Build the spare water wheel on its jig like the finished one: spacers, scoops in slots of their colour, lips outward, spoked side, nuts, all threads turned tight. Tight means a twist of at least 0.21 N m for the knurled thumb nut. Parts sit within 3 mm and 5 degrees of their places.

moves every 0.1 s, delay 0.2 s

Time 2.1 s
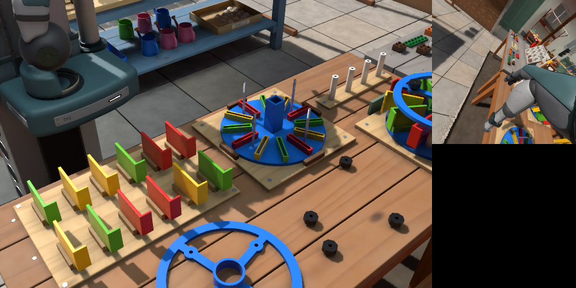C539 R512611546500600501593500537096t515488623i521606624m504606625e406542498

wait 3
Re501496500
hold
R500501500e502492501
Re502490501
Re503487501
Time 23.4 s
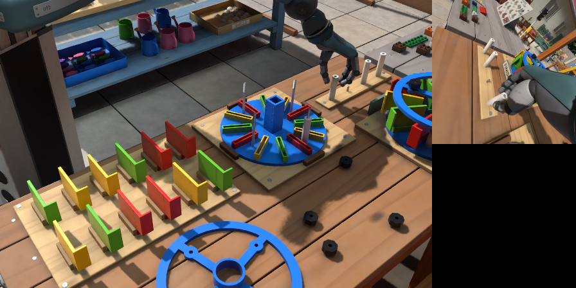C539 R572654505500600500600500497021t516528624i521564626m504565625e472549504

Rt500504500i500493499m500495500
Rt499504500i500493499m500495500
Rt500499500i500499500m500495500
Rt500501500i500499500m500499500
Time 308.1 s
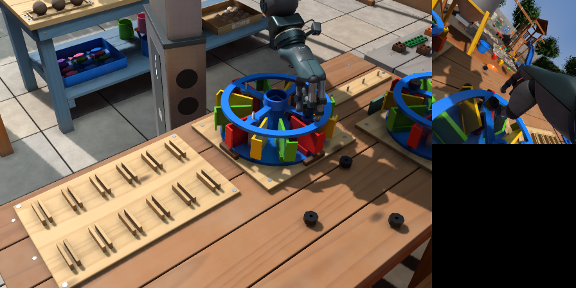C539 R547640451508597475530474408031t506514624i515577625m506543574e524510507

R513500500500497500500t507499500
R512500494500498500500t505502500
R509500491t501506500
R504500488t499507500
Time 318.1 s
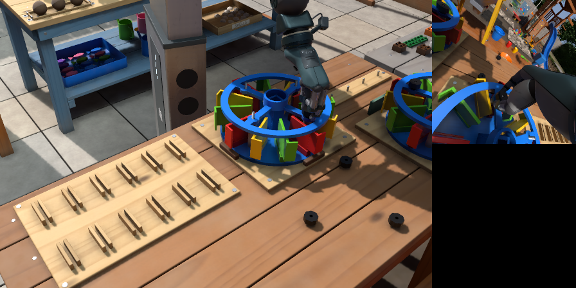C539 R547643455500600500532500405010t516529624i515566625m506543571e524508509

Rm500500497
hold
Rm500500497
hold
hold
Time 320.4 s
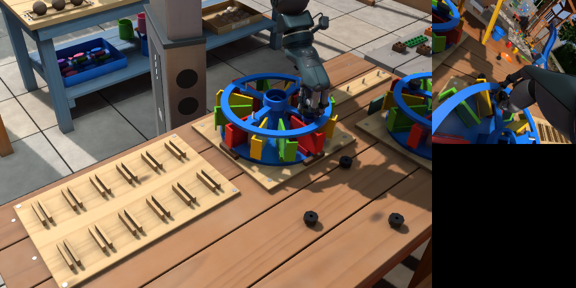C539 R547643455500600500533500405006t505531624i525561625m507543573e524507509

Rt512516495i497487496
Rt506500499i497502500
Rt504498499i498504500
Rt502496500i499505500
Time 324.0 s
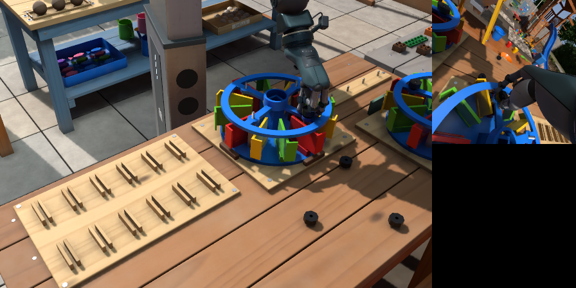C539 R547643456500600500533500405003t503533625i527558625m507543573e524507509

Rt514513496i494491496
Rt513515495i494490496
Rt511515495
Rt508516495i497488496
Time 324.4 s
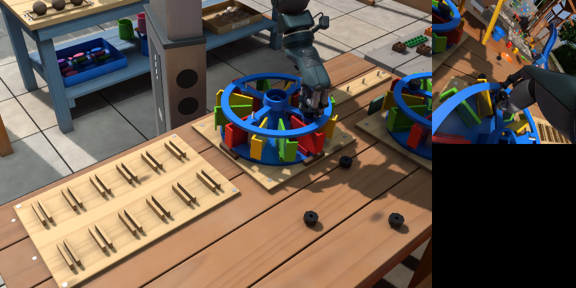C539 R547643456500600500533500406008t509530625i522562625m507543573e525507509

Rt502499499i497503500
Rt501496499i498506500
Rt500495499i498507500
Rt495497500i503504500
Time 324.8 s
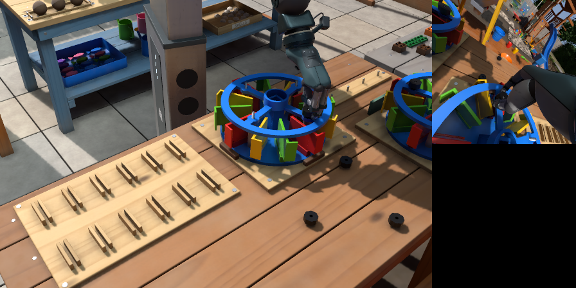C539 R547643456500600500533500406009t517530624i516564625m507543573e525508509

Rt488500500i510500500
Rt483505500i515496500
Rt485507500i514493500
Rt494509500i507492499
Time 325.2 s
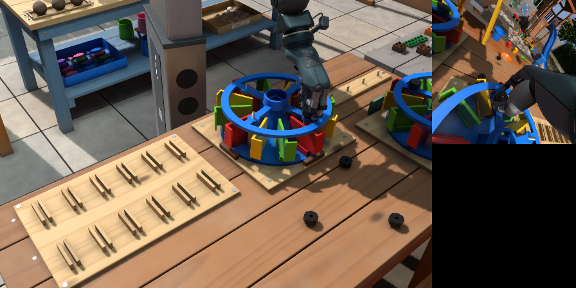C539 R547643455500600500533500405016t513525624i519569625m507543573e524507509

Rt503512499i498489498
Rt510515499i493486497
Rt513511499
Ri495492498
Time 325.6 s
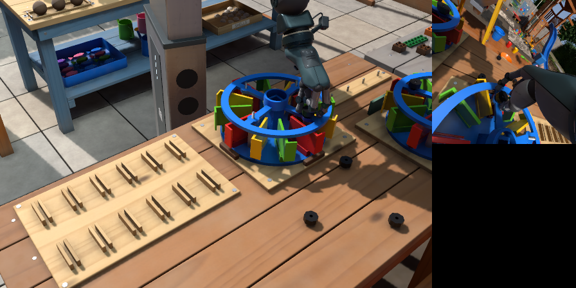C539 R547643456500600500533500405003t500533624i529559624m507543573e524507509

Rt512510498
Rt513511497i494492496
Rt514511497i494492496
Rt514512496i493492496
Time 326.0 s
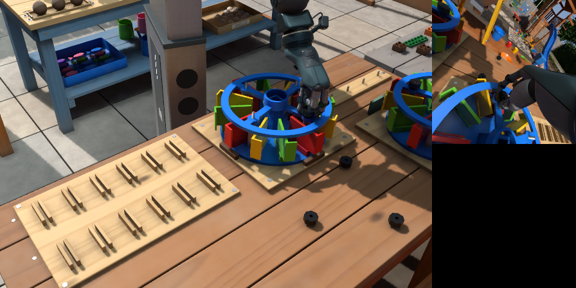C539 R547643456500600500533500405003t503533625i527558625m507543573e524507509

Rt514513496i493491496
Rt514514495i494490496
hold
Rt506500499i496503500
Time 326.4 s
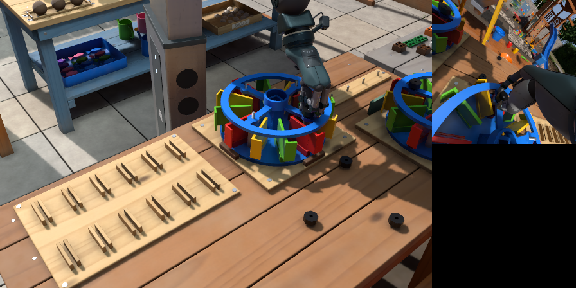C539 R547643456500600500533500406007t508530624i521562625m507543573e525507509

Rt504497500i497506501
Rt503495500i497507500
Rt499496500i500505500
Rt491499500i507502500
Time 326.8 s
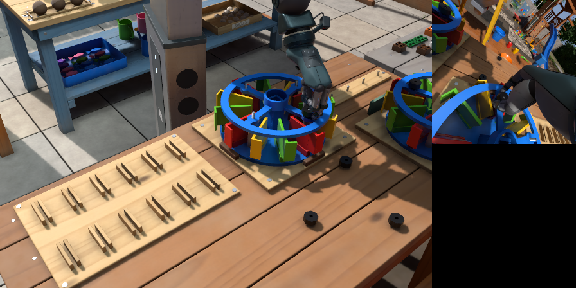C539 R548643456500600500533500406011t516528624i516565625m507543573e525508509

Rt485503500i514497500
Rt484507500i516493500
Rt490509500i510492500
Rt499511500i501490499
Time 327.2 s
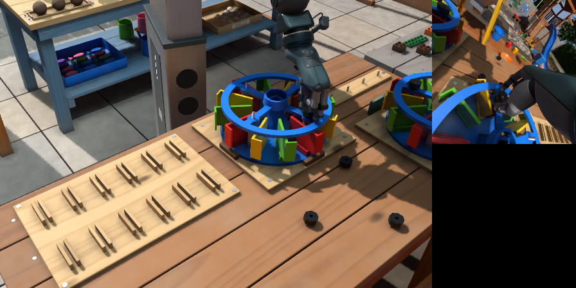C539 R547643455500600500533500405016t509526624i522569626m507543573e524507509

Rt508514499i494487497
Rt511515498i492486496
Rt513510499i495491497
Rt513509498i495491496
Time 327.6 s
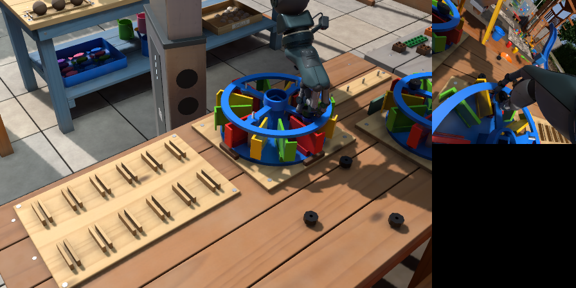C539 R547643456500600500533500405002t500534625i529559625m507543573e524507509

Ri494491496
Rt514510497
Rt515511496i493491496
Rt516512496i493491496
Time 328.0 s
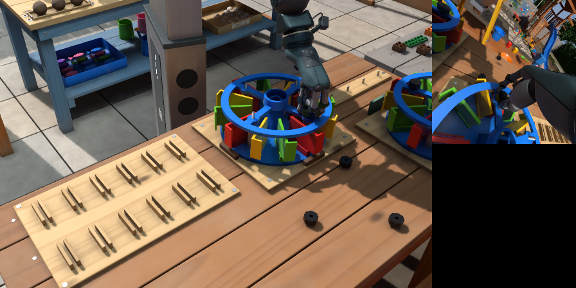C539 R547643455500600500533500406003t502533624i526559625m507543573e524507509

Rt517513496
Ri496490496
Rt517515496
Rt513511498i498492498
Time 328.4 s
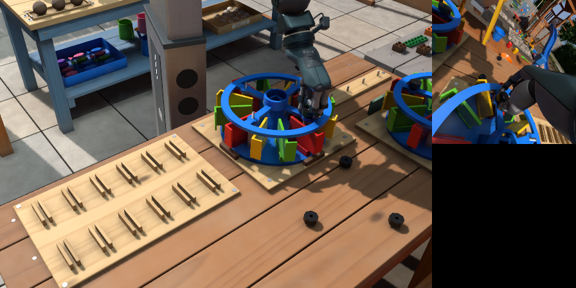C539 R548643456500600500533500406007t504530623i518562625m507543573e525508509

Rt513502500i498501500
Rt513496501i497507501
Rt511496500i497507500
Ri498505500
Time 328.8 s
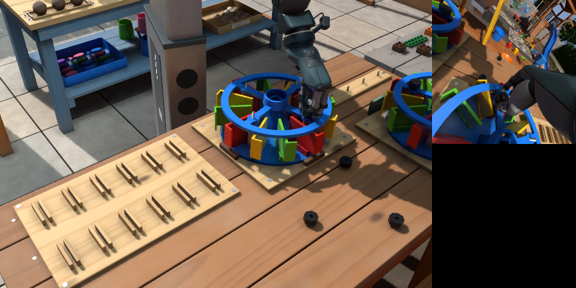C539 R548643456500600500533500406011t509528624i516564625m507543573e525508509

Rt500498500i500503500
Rt499499500
Rt500501500i499500500
Rt499500500i500501500
Rt498499500m500500501
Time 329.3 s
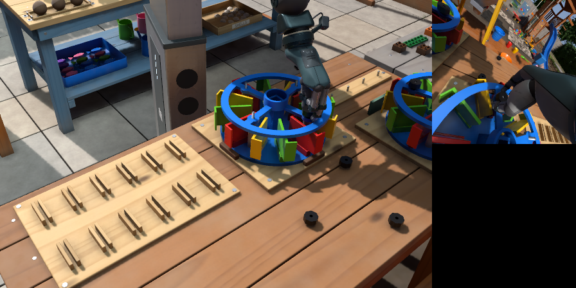C539 R547643455500600500533500405016t516525624i515569625m507543573e524507509

hold
R500494499t499491500i501509500
R502479497i501510500
R506471490i500507500
R516478473500499500500i500502500
R524489458500498500500
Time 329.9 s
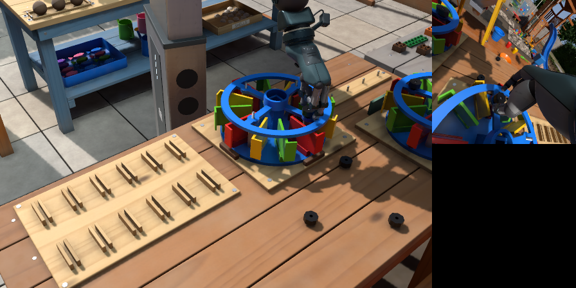C539 R547640455500600500533500405025t515519624i515576625m507543574e524505511

R529497452500497500500i500499500
R530499451500497500500
R530500453500498500500
R531500452500498500500
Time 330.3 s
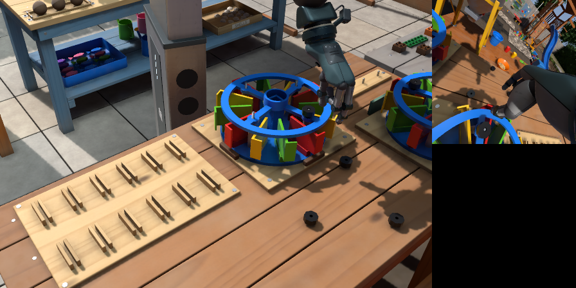C539 R558633437500600500536500407029t515516624i515578625m507543574e527509508

R532500453499498500500
R532502454499498500500
R532506455499498499500
R530513459
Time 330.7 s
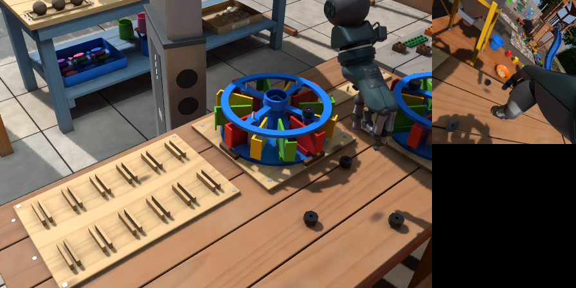C539 R569633419499600501538501408029t515516624i515577625m507543574e531519502

R524525468499499500500
R516536480499499500500
R508543490
R502542496
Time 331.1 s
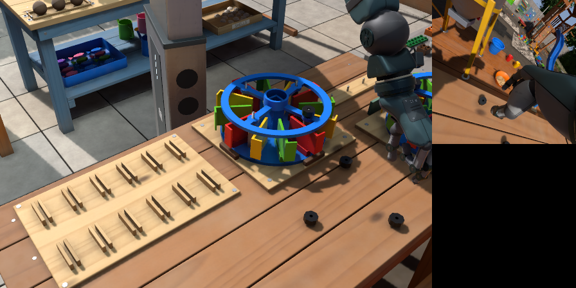C539 R582639402500600501540501409029t515516624i515577625m507543574e537538495

R500536499
R500524500
R500512501
hold
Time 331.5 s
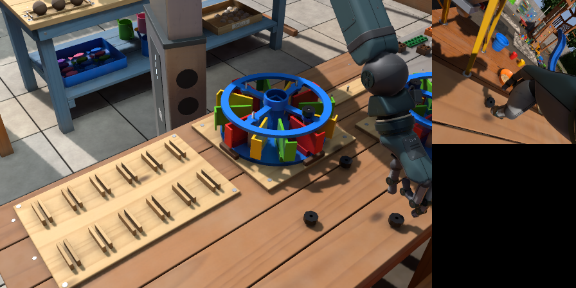C539 R584657400500600501541501409029t515516624i515577625m507543574e539556491

hold
hold
hold
hold
R499500500
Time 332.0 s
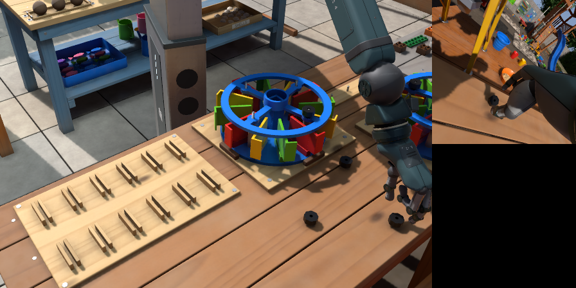C539 R584659400500600500541500409029t515516624i515577625m507543574e539557491

hold
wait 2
R500510500
R500519500
R500521500
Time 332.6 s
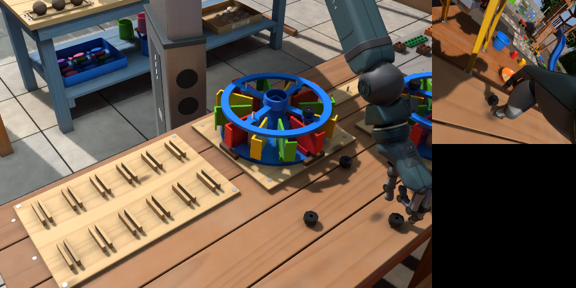C539 R583659400500600500541500409029t515516624i515577625m507543574e538557491

R500517500499500500500
R500510500
hold
hold
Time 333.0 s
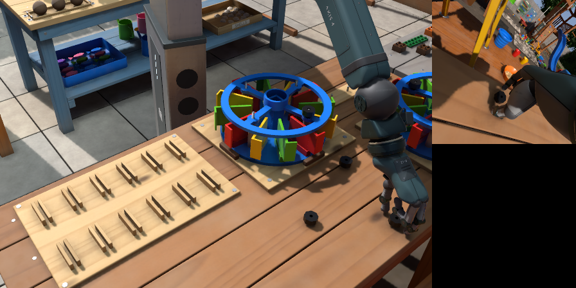C539 R583667400500600500541500409029t515516624i515577625m507543574e539564491

R500500501t500505500i500495500
hold
Ri500495500
Rt500503500i500495500
Rt500503500i500495500
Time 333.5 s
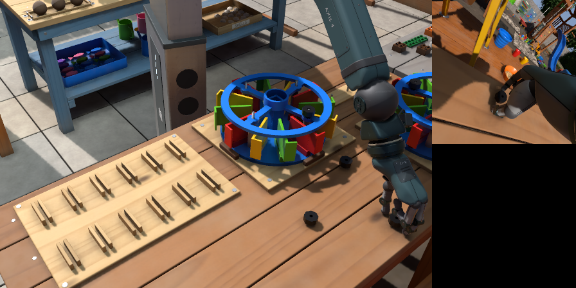C539 R583668400500600500541500409023t515520624i515573625m507543574e539565491

Rt500503500i500495500
Rt500503500i500495500
Rt500503500i500495500
Rt500503500i500495500
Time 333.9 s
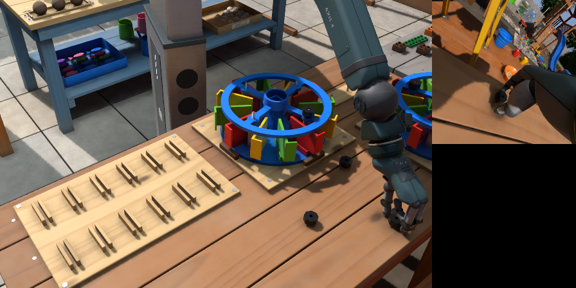C539 R583667400500600500541500409018t515522624i515568625m507543574e539565491

Rt500499500i500495500
Rt500502500i500497499
Rt500507499i501493498m500500498
Rt501513497i502490496m500500497
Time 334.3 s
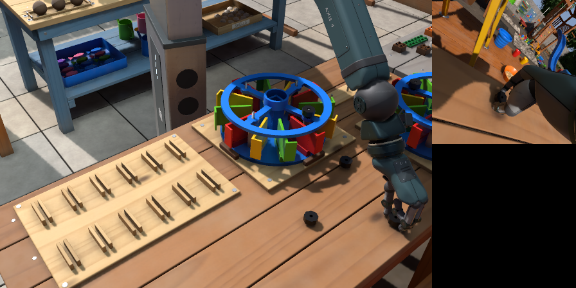C539 R583667400500600500541500409015t515524624i515564626m507543574e539565491

Rt501514497i502489497
Rt501514497i502488497m500500497
Rm500500497
Ri501487496m500500497
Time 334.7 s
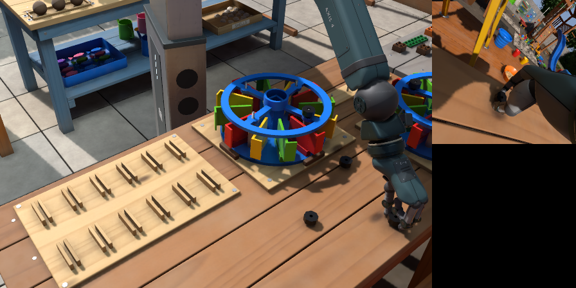C539 R583667400500600500541500409012t516525624i516562625m507544571e539565491

Rm500500497
hold
R500497500m500500497
R500483500
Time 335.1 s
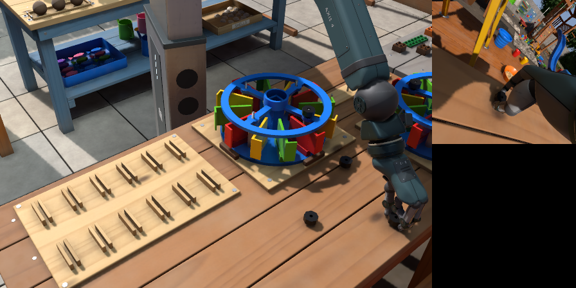C539 R583667400500600500541500409012t516526624i515563625m507544568e539565491

R500467500m500500497
R500453500
R500447501
R501444502m500501499
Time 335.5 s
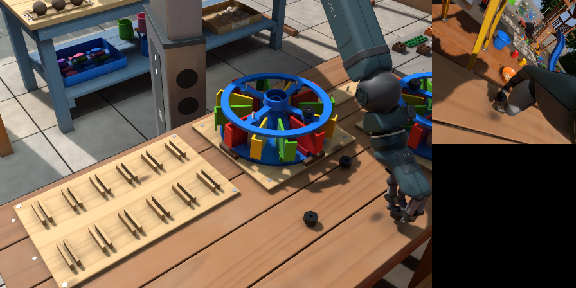C539 R583661400500600499541499409012t516526624i515563625m507544565e538558491

R503447506501499500500
R509463522501497500500
R515480536500495500500
R515493537500495500500
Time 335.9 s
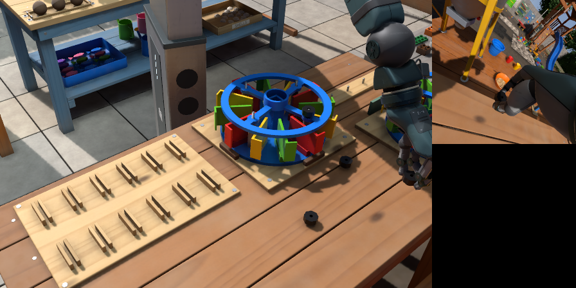C539 R584638401500600500541499409012t516526624i515563625m507544563e537540494

R510498527501497500500
R505500515501498500500
hold
R501500501
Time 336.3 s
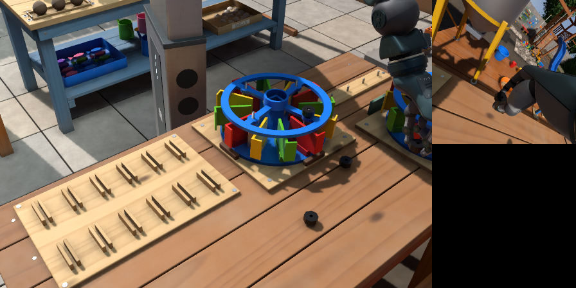C539 R589633414500600499546499411012t516526624i515563625m507545563e539527501

hold
hold
hold
B494500500
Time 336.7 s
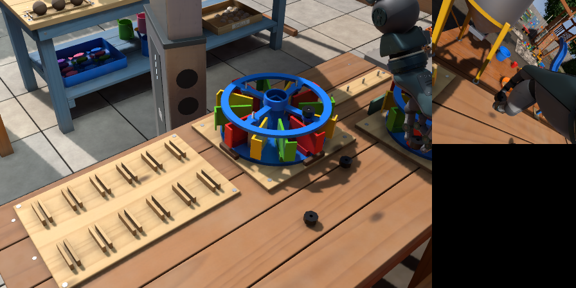C539 R590633416500600500547500412012t516526624i515563625m507545563e540527501

B485500501
Rt499512497 B473500502
B463500503
B454500503
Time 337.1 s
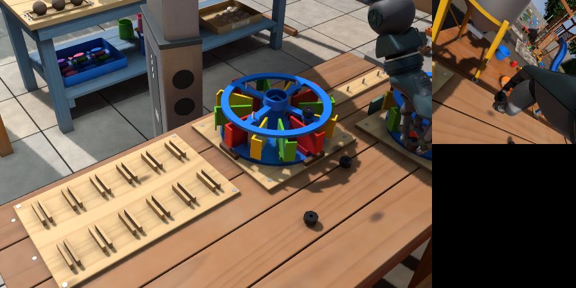C539 R586633414500600500547500412012t516526624i515563625m507545563e537527501

B446500504
B440500504
B435500504
B432500504
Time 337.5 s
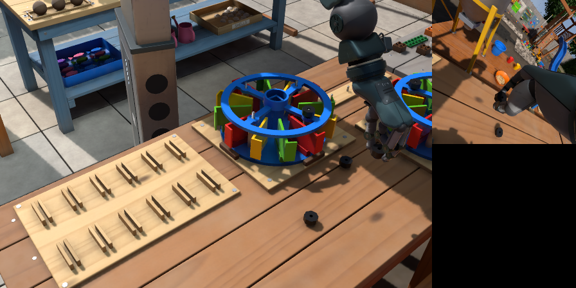C539 R564633408500600500548500412012t515526624i515563625m507545563e514527493

R500500500 B432499504
B433499504
B436500502
B441500501
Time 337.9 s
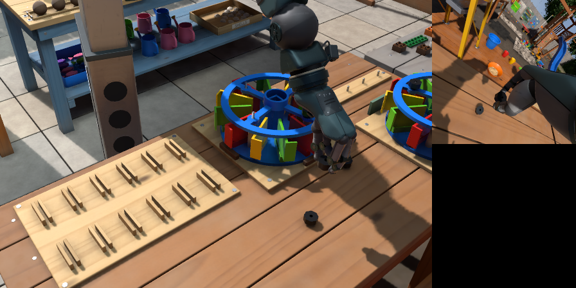C539 R542633401500600500549500413012t515526624i515563625m507545563e494527486

B448500502
B456500503
B465500502
B475500501
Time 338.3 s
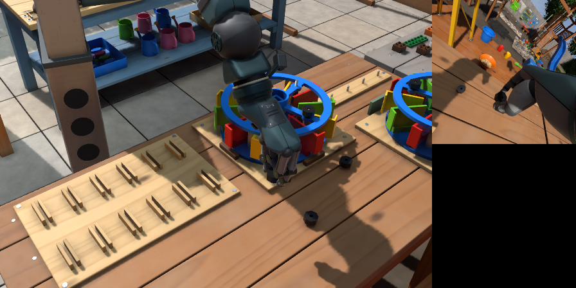C539 R520633393500600500549500413012t515526624i515563625m507545563e470527478

B486500501
hold
hold
hold
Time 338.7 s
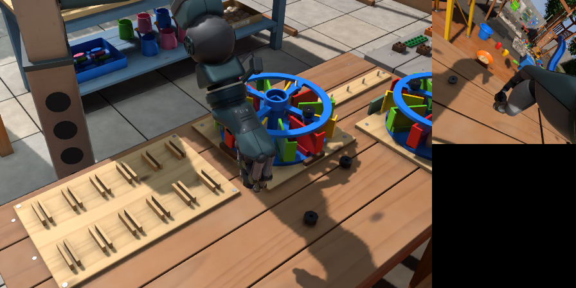C539 R512633390500600500550500413012t515526624i515563625m507545563e459527474

R499500500500500500500
hold
hold
hold
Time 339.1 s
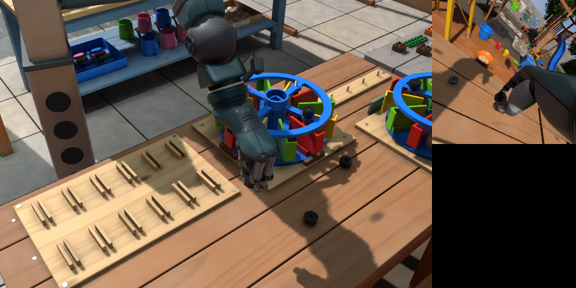C539 R512633390500600500550500413012t515526624i515563625m507545563e459527474

R504500514500498500500
R508500529500496500500
R510499541500495500500
R511499547500495500500
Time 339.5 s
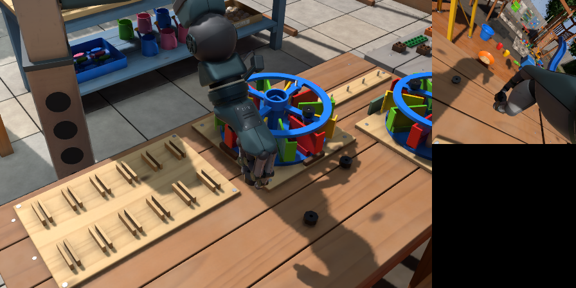C539 R513633396500600499552500415012t515526624i515563625m507545563e460524477

R510500550500494500500
R509500550500494500500
R507500551501494500500
R505500551501494500500
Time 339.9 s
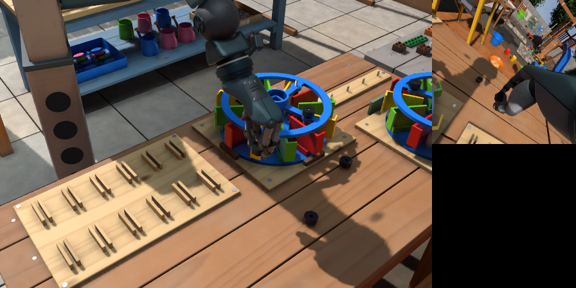C539 R517633416501600499559499419012t515526624i515563625m507545563e462514485

R503500551501493501500t501512497
R502500551501493501500
R500501550500494500500
R499502546500494500500
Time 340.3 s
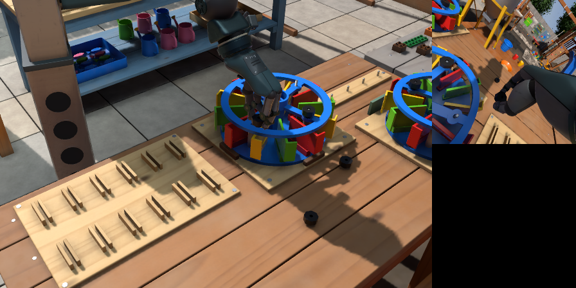C539 R518633435500600499566500425012t515526624i515563625m507545563e463509492

R499508533501496500500
R500513517501498500500
R500511507
hold
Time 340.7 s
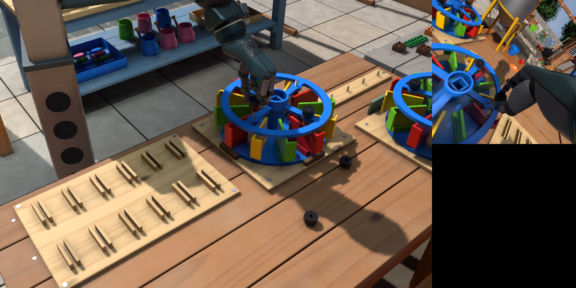C539 R517636452500600499571499430012t515526624i515563625m507545563e465505498

hold
hold
hold
hold
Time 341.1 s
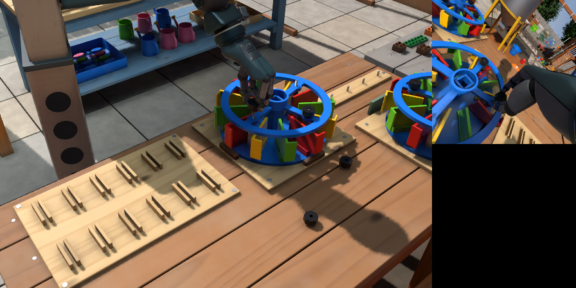C539 R517637452500600500571500430012t515526624i515563625m507545563e465506498

R501502500
R501504500
R501506499
R500506500
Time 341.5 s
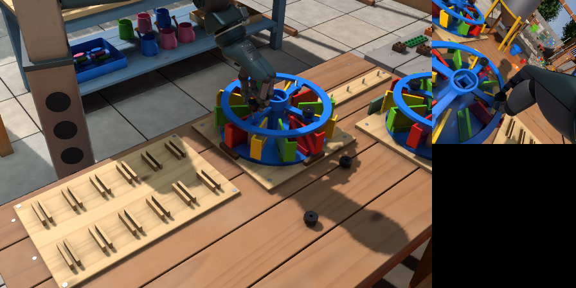C539 R517637452500600500571500430012t515526624i515563625m507545563e466506498

R500506500
R500506500
R500506500
R500500500
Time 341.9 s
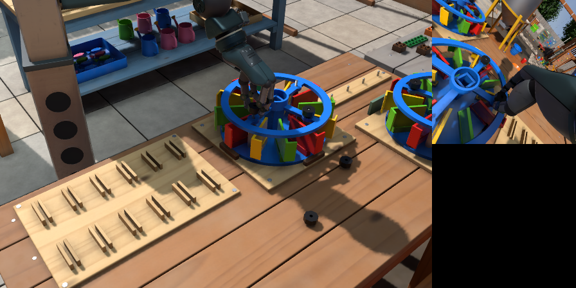C539 R517640452500600500571500430013t515526624i515562625m507545563e467508496

hold
hold
hold
hold
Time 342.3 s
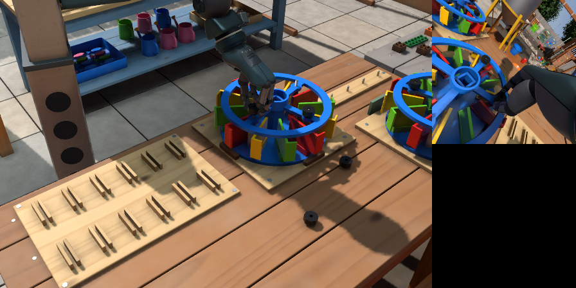C539 R517640452500600500571500430013t515525624i515562625m507545563e467508496

hold
R500494500i502490497
R500489500t500510498i501493498
R500491500
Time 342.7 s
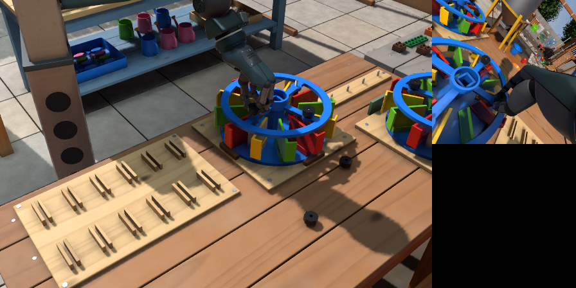C539 R517640452500600500571500430013t515525624i515562625m507545563e467508496

Ri501492498
Rt500509498
hold
hold
